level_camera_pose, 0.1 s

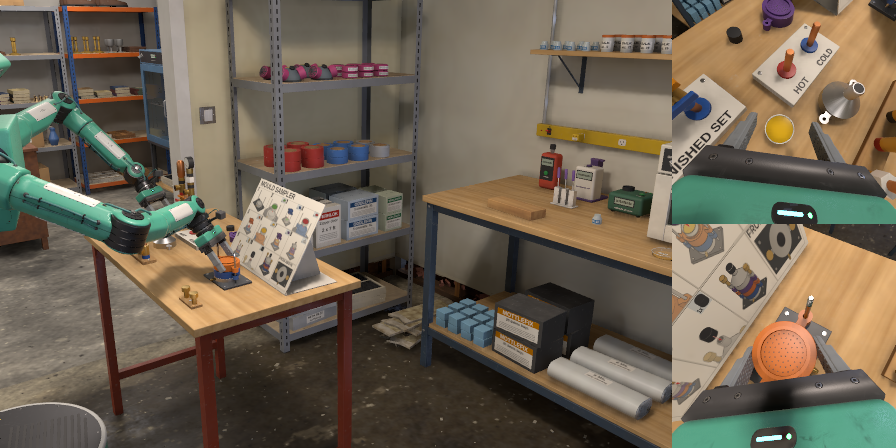R -352 731 1883, 54 83 -13, -24 0 -97, 83. L -673 715 2358, 59 77 -26, -41 1 -91, 77. Base. Camera 788, 0 30 95, 100 0 0
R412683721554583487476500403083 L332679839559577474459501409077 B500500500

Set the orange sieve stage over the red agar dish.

R412683721554583487476500403093
